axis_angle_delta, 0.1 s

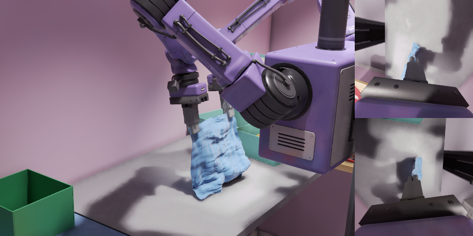R 393 -107 202, -19 -2 -98, -98 -9 19, 2. L 376 89 202, -19 -2 -98, 98 9 -19, 2. Base. Camera -424 1126 625, 61 -74 -29, -77 -64 2

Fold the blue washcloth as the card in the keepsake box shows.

right position: 3.0 0.2 -2.5; rotation: 0.02 1.00 -0.02 2.7; gripper: 0.0
left position: 3.0 0.3 -2.5; rotation: -0.20 0.98 -0.01 2.6; gripper: 0.0
base: 0.0 0.0 0.0
